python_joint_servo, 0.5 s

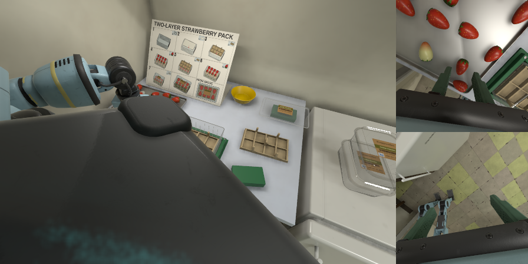R joints 9 108 14 132 105 -80 44, 330 -373 200, 0 0 -100, 0 -100 0, 110. L joints 127 122 -115 127 -104 87 56, 212 539 64, 0 0 -100, 75 -66 0, 42. Torso joints 462. Base. Head 53 50. Camera 124 62 526, 39 52 -76, 80 -60 0
right.servo_j([0.150, 1.894, 0.240, 2.302, 1.835, -1.390, 0.776])
right.gripper.move(0.110)
left.servo_j([2.222, 2.124, -2.016, 2.214, -1.812, 1.525, 0.983])
left.gripper.move(0.042)
torso.move(0.462)
base.move(0.000, 0.000, 0.000)
head.move(0.928, 0.866)

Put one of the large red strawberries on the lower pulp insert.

left.servo_j([2.190, 2.102, -2.083, 2.191, -1.848, 1.434, 0.854])
left.gripper.move(0.041)
